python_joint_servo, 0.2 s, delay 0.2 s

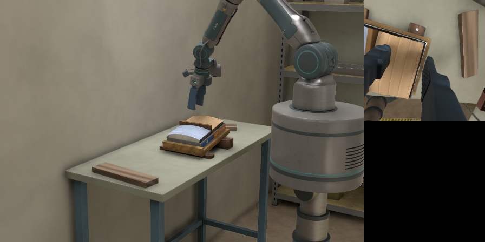R joints -9 39 109 156 -21 11, 605 57 180, 23 -11 -97, 32 -93 18, 56. Torso joints 304. Camera -1168 1606 704, 75 -61 -25, -63 -77 1
arm.servo_j([-0.163, 0.686, 1.896, 2.724, -0.372, 0.196])
arm.gripper.move(0.056)
torso.move(0.304)

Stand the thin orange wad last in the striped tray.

arm.servo_j([-0.147, 0.554, 1.956, 2.793, -0.437, 0.107])
arm.gripper.move(0.090)
